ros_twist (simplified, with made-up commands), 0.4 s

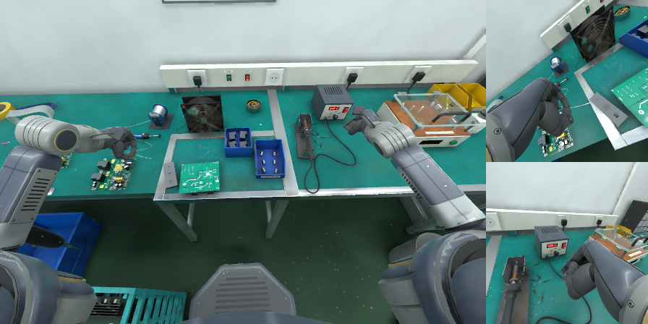R 591 -398 125, 50 22 -83, 71 -65 26, 0, tips 21 44 80, 17 48 125, 6 44 74, -10 40 66, -22 39 60. L 486 326 134, 0 -8 -100, -100 -1 0, 0, tips 18 -40 107, 19 -50 108, 7 -45 64, -10 -42 57, -22 -41 52. Base. Head -2 54. Camera 105 -3 606, 58 -2 -81, -4 -100 0

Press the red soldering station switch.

right_twist: {linear: {x: 0.023, y: -0.044, z: -0.010}, angular: {x: -0.54, y: -0.26, z: 0.37}}
right_gripper: {position: 0.000}
right_thumb: {thumb_x: 0.000, thumb_y: 0.000, thumb_z: 0.000}
right_index: {index_x: 0.000, index_y: 0.000, index_z: 0.000}
right_middle: {middle_x: 0.000, middle_y: 0.000, middle_z: 0.000}
right_ring: {ring_x: 0.000, ring_y: 0.000, ring_z: 0.000}
right_little: {little_x: 0.000, little_y: 0.000, little_z: 0.000}
left_twist: {linear: {x: 0.000, y: -0.001, z: 0.000}, angular: {x: 0.00, y: 0.00, z: 0.00}}
left_gripper: {position: 0.000}
left_thumb: {thumb_x: 0.000, thumb_y: 0.000, thumb_z: 0.000}
left_index: {index_x: 0.000, index_y: 0.000, index_z: 0.000}
left_middle: {middle_x: 0.000, middle_y: 0.000, middle_z: 0.000}
left_ring: {ring_x: 0.000, ring_y: 0.000, ring_z: 0.000}
left_little: {little_x: 0.000, little_y: 0.000, little_z: 0.000}
cmd_vel: {linear: {x: 0.000, y: 0.000}, angular: {z: 0.000}}
head: {pan: 0.00, tilt: 0.00}
